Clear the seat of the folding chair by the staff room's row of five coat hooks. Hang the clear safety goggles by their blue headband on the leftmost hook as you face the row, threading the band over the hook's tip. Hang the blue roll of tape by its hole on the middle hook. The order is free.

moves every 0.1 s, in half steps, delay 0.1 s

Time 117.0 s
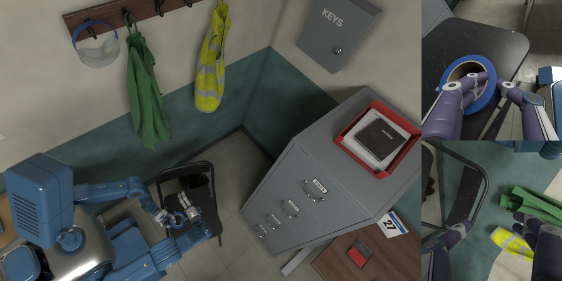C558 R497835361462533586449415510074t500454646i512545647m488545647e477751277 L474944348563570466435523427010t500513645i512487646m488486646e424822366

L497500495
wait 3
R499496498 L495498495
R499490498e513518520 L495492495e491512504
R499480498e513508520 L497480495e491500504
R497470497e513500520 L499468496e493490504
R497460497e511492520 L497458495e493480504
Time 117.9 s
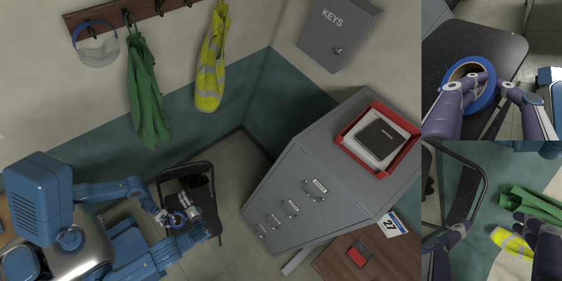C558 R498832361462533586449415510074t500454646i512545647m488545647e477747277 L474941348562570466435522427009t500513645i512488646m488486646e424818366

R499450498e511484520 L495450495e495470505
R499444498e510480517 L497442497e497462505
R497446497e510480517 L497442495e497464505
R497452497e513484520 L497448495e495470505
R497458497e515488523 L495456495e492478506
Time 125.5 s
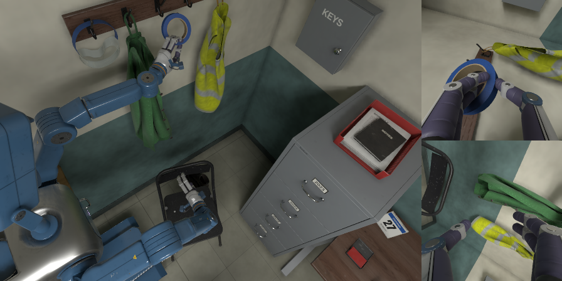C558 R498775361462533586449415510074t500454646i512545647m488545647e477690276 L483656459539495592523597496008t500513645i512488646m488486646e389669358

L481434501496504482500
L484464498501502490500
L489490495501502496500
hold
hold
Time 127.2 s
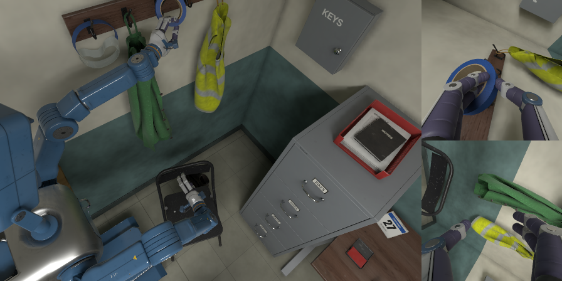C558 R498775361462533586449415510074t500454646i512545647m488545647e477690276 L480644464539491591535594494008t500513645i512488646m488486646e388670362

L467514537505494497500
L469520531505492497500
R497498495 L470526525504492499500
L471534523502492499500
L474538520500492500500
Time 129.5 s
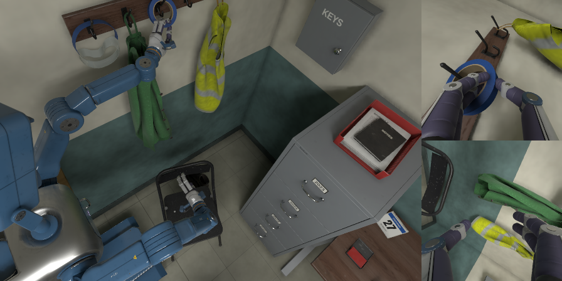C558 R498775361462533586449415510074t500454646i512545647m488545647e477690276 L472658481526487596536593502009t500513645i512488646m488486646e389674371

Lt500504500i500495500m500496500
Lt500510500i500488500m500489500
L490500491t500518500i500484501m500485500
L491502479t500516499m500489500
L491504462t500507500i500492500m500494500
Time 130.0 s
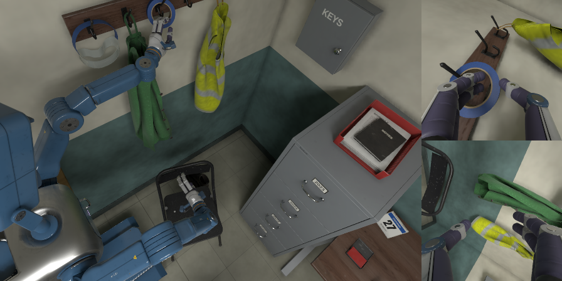C558 R498775361462533586449415510074t500454646i512545647m488545647e477690276 L471657480526487596536593503036t500528646i512476647m488474647e388674370

L490504444
L490500431t500498500i500498500
L491500425501502498500t500499500
L492500423
L492502431500500500500
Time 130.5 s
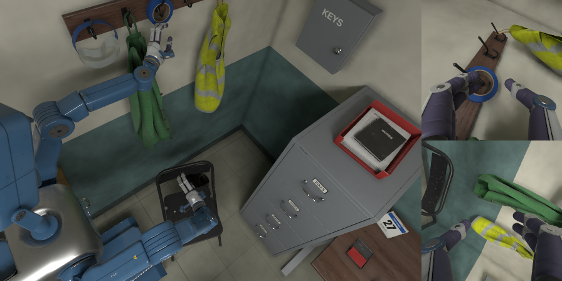C558 R498775361462533586449415510074t500454646i512545647m488545647e477690276 L471658465527487595537593503044t500531645i512470647m488471647e384667357

L493502442
L495502464
hold
hold
hold
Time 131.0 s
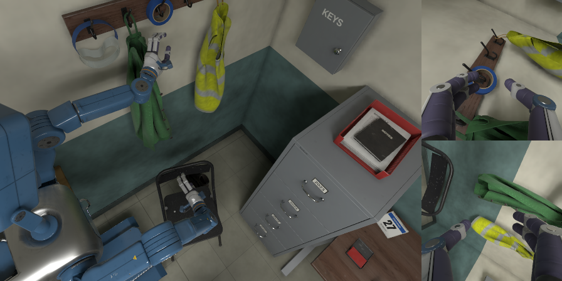C558 R498775361462533586449415510074t500454646i512545647m488545647e477690276 L471659455526487596537593503044t500531645i512470647m488471647e383665350

hold
hold
hold
hold
hold
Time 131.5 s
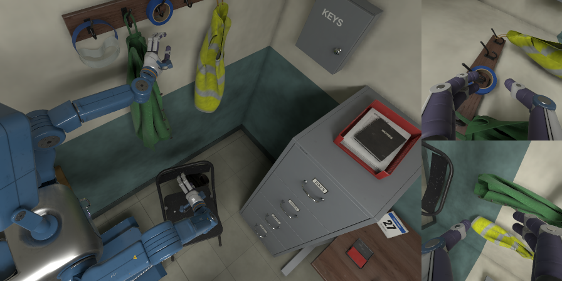C558 R498775361462533586449415510074t500454646i512545647m488545647e477690276 L471659456526487596537593503044t500531645i512470647m488471647e383665350

hold
hold
hold
hold
hold
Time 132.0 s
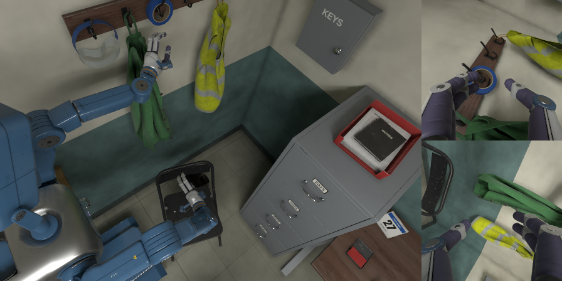C558 R498775361462533586449415510074t500454646i512545647m488545647e477690276 L471659456526487596537593503044t500531645i512470647m488471647e383665350

hold
hold
hold
hold
hold
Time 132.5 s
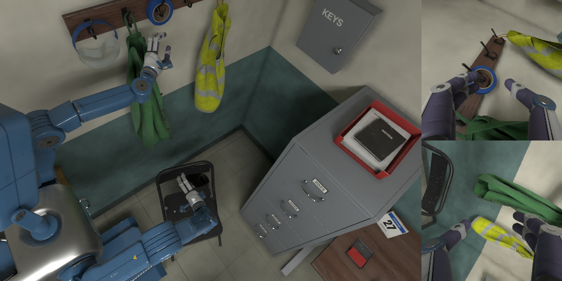C558 R498775361462533586449415510074t500454646i512545647m488545647e477690276 L471659456526487596537593503044t500531645i512470647m488471647e383665350

done
